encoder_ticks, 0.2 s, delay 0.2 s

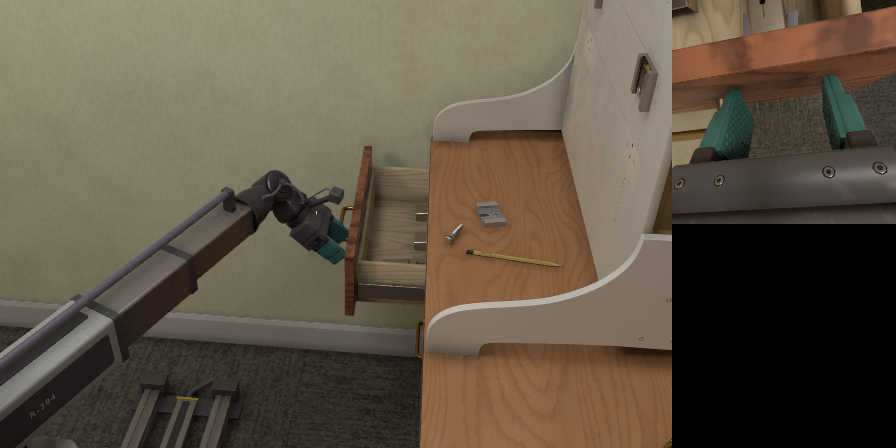R joints 25 158 158 -44 -72 -108, 697 -438 87, 0 -73 -68, -100 0 0, 60. Torso joints 330. Camera -577 -587 1051, 81 10 -58, 11 -99 -1
2334,158,158,1548,1229,822,60,330

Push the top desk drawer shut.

2414,182,182,1569,1285,760,60,330
